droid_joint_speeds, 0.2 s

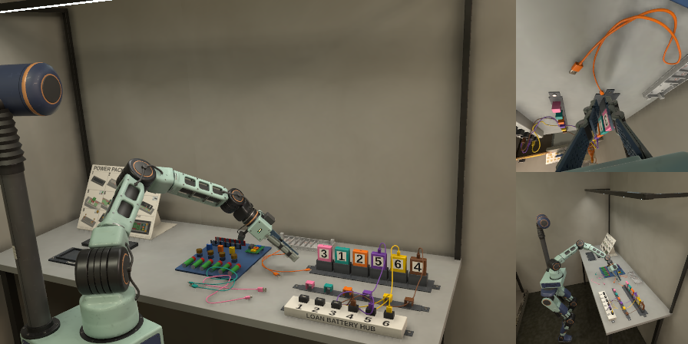R joints -42 66 -52 79 11 31 -116, 730 -27 917, 43 -53 -73, 78 63 0, 17. Torso joints 361. Base. Camera -566 -1004 1644, 73 63 -26, 64 -77 -6

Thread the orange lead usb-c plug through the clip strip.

[-0.03, 0.20, -0.09, 0.03, -0.03, -0.24, 0.11, 0.87, 0.000, 0.000, 0.000, 0.00]
